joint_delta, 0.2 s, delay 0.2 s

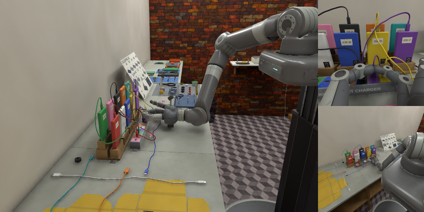R joints 67 101 32 101 -24 -90 84, 652 -219 868, 98 -20 -1, -20 -98 -8, 0, tips 0 -4 159, 30 126 156, 0 15 162, -30 126 155. Torso joints 912. Base. Camera 583 951 1338, 0 -94 -34, -100 1 -1

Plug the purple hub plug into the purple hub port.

R501501499500499499500510t500484497i500499501m500502497r500499501 B500500500
